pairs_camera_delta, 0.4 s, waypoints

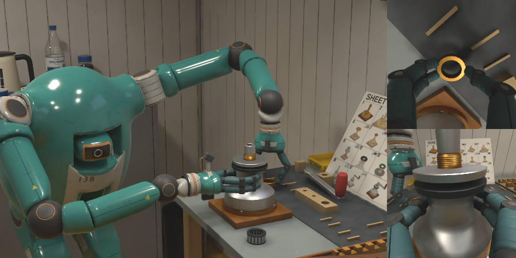R 146 129 1626, 94 -10 34, 35 23 -91, 66, tips 0 -42 145, 12 41 147, -12 41 147. L 224 148 1801, 2 96 28, 96 7 -29, 39, tips 0 29 145, 12 -27 146, -12 -27 146. Base. Camera 659, -2 -96 -26

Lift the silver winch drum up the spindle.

R: position x=+0 y=+0 z=+0 grip=-16 thumb thumb_x=+0 thumb_y=+34 thumb_z=-9 index index_x=+0 index_y=-27 index_z=-6 middle middle_x=+0 middle_y=-27 middle_z=-6 | L: position x=+0 y=+15 z=+5 rotation rx=+0.0 ry=+0.0 rz=-0.1 grip=-6 thumb thumb_x=+0 thumb_y=-1 thumb_z=+0 index index_x=+0 index_y=+1 index_z=-1 middle middle_x=+0 middle_y=+1 middle_z=-1 | base forward=+0 left=+0 turn_left=+0.0
